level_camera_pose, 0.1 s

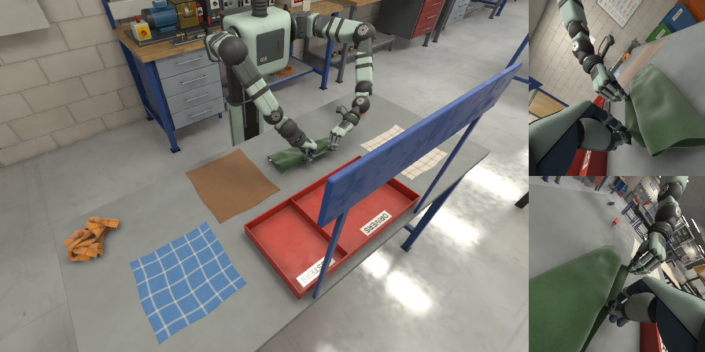R 157 728 807, -1 100 0, 93 1 38, 0, tips 12 42 104, 15 51 106, 3 34 103, -11 38 102. L 270 721 864, -22 95 -22, 67 31 67, 0, tips 13 -35 105, 16 -46 106, 2 -39 106, -10 -39 103. Base. Camera 770, -1 72 69, 100 1 0
R539682452499600500593501538000t500500500i500500500m500500500r500500500 L568680466478595478567531567000t500500500i500500500m500500500r500500500 B500500500

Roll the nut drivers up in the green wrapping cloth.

R540680451499600499593501538000t504525486i501480492m501496497 L567678466478595478567531567001t503472485i501518492m503508495
